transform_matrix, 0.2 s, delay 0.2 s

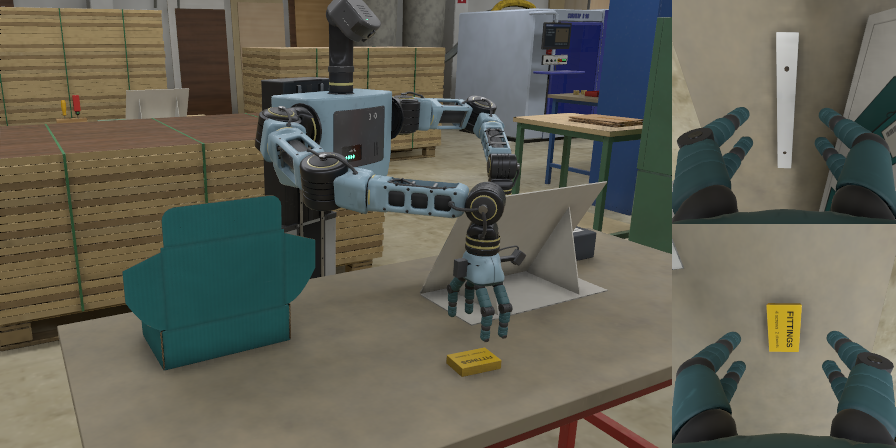R 606 -245 895, -1 0 -100, 90 -44 -1, 90, tips 19 -53 131, 19 53 131, -19 53 131, -19 -53 131. L 359 289 851, 0 0 -100, 94 -34 0, 72, tips 19 44 131, 19 -44 131, -19 -44 131, -19 44 131. Base. Camera 1125 -1204 1388, -64 71 -28, 74 67 0
right matrix: 0.440 0.898 -0.007 0.606 0.898 -0.440 0.001 -0.245 -0.002 -0.007 -1.000 0.895; gripper: 0.090; thumb: 0.019 -0.053 0.131; index: 0.019 0.053 0.131; middle: -0.019 0.053 0.131; ring: -0.019 -0.053 0.131
left matrix: 0.342 0.940 -0.002 0.359 0.940 -0.342 0.002 0.289 0.001 -0.003 -1.000 0.851; gripper: 0.072; thumb: 0.019 0.044 0.131; index: 0.019 -0.044 0.131; middle: -0.019 -0.044 0.131; ring: -0.019 0.044 0.131
base: 0.000 0.000 0.000

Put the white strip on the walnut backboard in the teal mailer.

right matrix: 0.439 0.898 0.003 0.606 0.898 -0.439 0.001 -0.245 0.002 0.002 -1.000 0.850
left matrix: 0.342 0.940 0.000 0.360 0.940 -0.342 0.003 0.289 0.003 -0.001 -1.000 0.851; thumb: 0.019 0.045 0.131; ring: -0.019 0.045 0.131
